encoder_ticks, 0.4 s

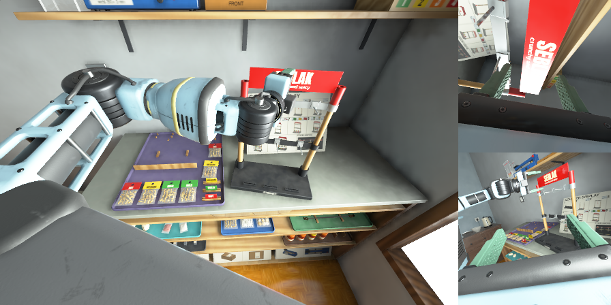R joints -4 46 29 109 146 -69 106, 362 -366 294, 40 90 19, 91 -40 0, 101. L joints 110 28 -96 113 7 -74 3, 586 44 416, 98 -17 -3, 2 -3 100, 75. Torso joints 503. Base. Head 21 42. Camera 111 29 585, 69 26 -67, 35 -94 0
1999,2576,2376,3284,3708,1263,3251,101,3305,2367,955,3336,2132,1201,2081,75,503,0,0,2048,2284,2526

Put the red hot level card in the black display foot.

1999,2576,2376,3283,3707,1263,3251,101,3349,2440,928,3483,2274,1169,1965,72,503,0,0,2048,2284,2526
